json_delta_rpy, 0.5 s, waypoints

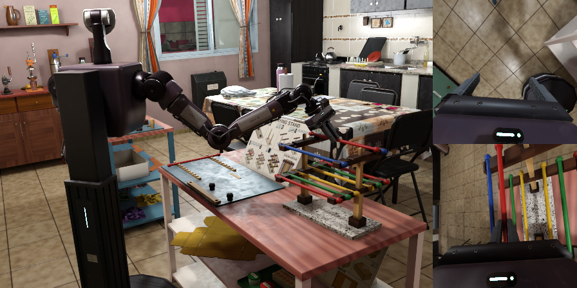R 249 -860 297, 4 -56 -83, -74 54 -40, 11. L 386 462 66, 13 9 -99, 0 -100 -9, 110. Base. Camera -1305 -993 725, 89 35 -27, 35 -93 -5

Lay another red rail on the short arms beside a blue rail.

{"right": {"position": {"x": -0.1, "y": 0.1, "z": -17.2}, "grip": 0.00}, "left": {"position": {"x": 0.0, "y": 0.0, "z": 0.1}, "rotation": {"roll": -0.1, "pitch": 0.0, "yaw": 0.0}}}
